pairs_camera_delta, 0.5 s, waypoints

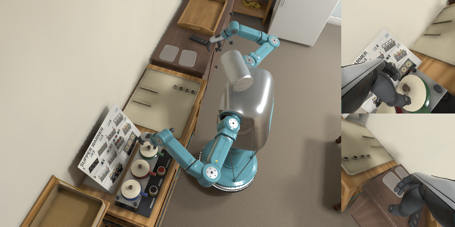R 301 -452 2019, -3 56 83, -98 -16 7, 37, tips 15 21 124, 24 73 125, 7 73 125. L -123 172 1586, -3 57 82, 87 42 -26, 58, tips 15 -8 125, 21 -83 126, 4 -80 125. Base. Camera 1579, 3 -56 -82

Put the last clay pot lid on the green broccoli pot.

R: position x=+0 y=+0 z=+0 grip=+1 thumb thumb_x=+0 thumb_y=+0 thumb_z=+0 index index_x=+0 index_y=+0 index_z=+0 middle middle_x=+0 middle_y=+0 middle_z=+0 | L: position x=+19 y=+36 z=-90 rotation rx=+0.0 ry=+0.0 rz=-0.1 grip=+13 thumb thumb_x=+1 thumb_y=+5 thumb_z=+0 index index_x=+0 index_y=-7 index_z=+0 middle middle_x=+0 middle_y=-9 middle_z=+0
